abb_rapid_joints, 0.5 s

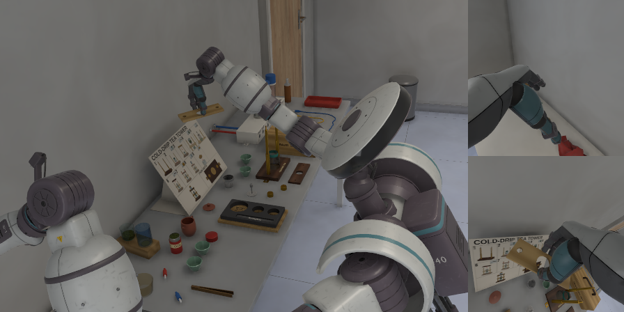R joints 105 46 -29 65 28 -97 32, 883 -639 424, 0 -1 -100, 74 -67 1, 42, tips 22 27 153, 33 89 155, 9 89 154. L joints 98 52 -11 101 41 -109 77, 755 506 603, 54 -33 -77, -53 -85 0, 119, tips 21 14 152, 30 -130 154, 6 -130 154. Torso joints 409. Base. Camera -6 1020 1189, 37 -80 -47, -92 -37 -8
T_ROB_R: MoveAbsJ [104.9,46.1,-29.2,64.5,28.2,-97.1,32.0], vmax, fine, tool0;
T_ROB_R: g_MoveTo 41.9;
T_ROB_R: Set_thumb [21.8,27.0,153.2];
T_ROB_R: Set_index [33.4,89.3,154.7];
T_ROB_R: Set_middle [9.0,89.2,154.2];
T_ROB_L: MoveAbsJ [97.8,52.0,-11.1,101.5,41.3,-109.2,77.4], vmax, fine, tool0;
T_ROB_L: g_MoveTo 119.0;
T_ROB_L: Set_thumb [21.4,13.5,151.9];
T_ROB_L: Set_index [29.9,-129.6,153.6];
T_ROB_L: Set_middle [5.8,-130.1,154.5];
Set_torso [409.3];
Set_base [0.0,0.0,0.0];

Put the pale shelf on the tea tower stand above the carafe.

T_ROB_R: MoveAbsJ [104.9,46.1,-29.2,64.7,28.1,-97.2,32.1], vmax, fine, tool0;
T_ROB_R: g_MoveTo 26.4;
T_ROB_R: Set_thumb [22.7,44.0,150.2];
T_ROB_R: Set_index [32.3,81.3,153.8];
T_ROB_R: Set_middle [9.0,82.3,153.2];
T_ROB_L: MoveAbsJ [97.7,52.1,-11.0,101.4,41.3,-109.2,77.3], vmax, fine, tool0;
Set_base [-19.1,-67.6,0.2];
